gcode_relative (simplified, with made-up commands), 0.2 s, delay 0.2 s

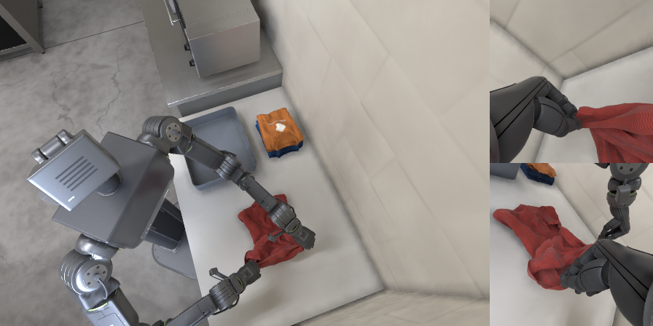R 443 -57 132, 3 5 -100, 49 87 5, 0, tips 13 36 105, 19 41 105, 5 42 105, -10 38 103, -23 40 92. L 606 94 131, 14 -4 -99, -96 25 -15, 0, tips 11 -30 105, 16 -42 105, 3 -41 105, -11 -38 103, -23 -40 92. Base. Camera 490 -78 1208, -18 35 -92, 93 35 -5

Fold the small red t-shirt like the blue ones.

T1 G91 G1 X8.8 Y-11.9 Z-13.7 A0.0 B0.1 C-1.2 S0.0
T2 G91 G1 X8.2 Y-12.5 Z-13.6 A0.1 B-0.6 C-0.4 S0.0
